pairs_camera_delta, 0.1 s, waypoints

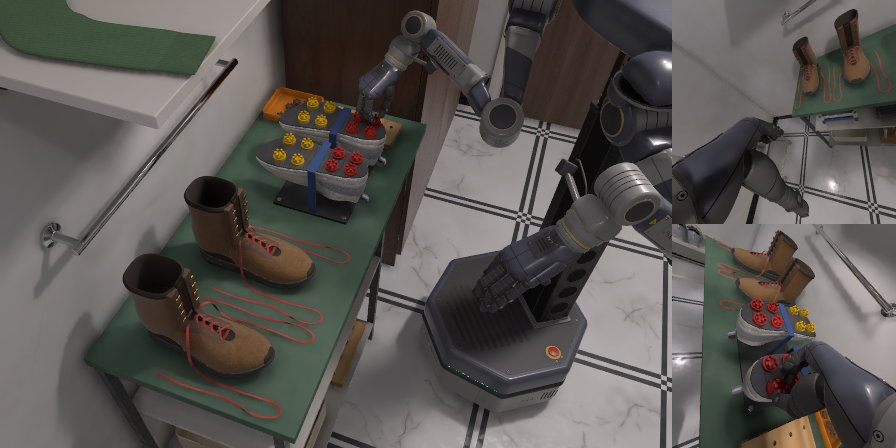R 100 -272 1512, -1 65 76, -87 37 -32, 16, tips 14 30 125, 23 61 125, 6 61 125, -10 43 56, -22 42 51. L 290 102 987, -1 65 76, 97 -17 16, 96, tips 15 12 123, 21 -106 124, 4 -106 125, -13 -107 122, -28 -104 102. Base. Camera 1144, 1 -65 -76

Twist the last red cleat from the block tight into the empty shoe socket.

R: position x=+0 y=+3 z=+3 rotation rx=+0.0 ry=+1.5 rz=+1.7 grip=-15 thumb thumb_x=+0 thumb_y=+17 thumb_z=-5 index index_x=-1 index_y=-9 index_z=-3 middle middle_x=+0 middle_y=-9 middle_z=-4 ring ring_x=+1 ring_y=-1 ring_z=+0 little little_x=+1 little_y=-1 little_z=+1 | L: position x=+0 y=+0 z=+0 rotation rx=+0.1 ry=+0.0 rz=+0.0 | base forward=+0 left=+1 turn_left=+0.0
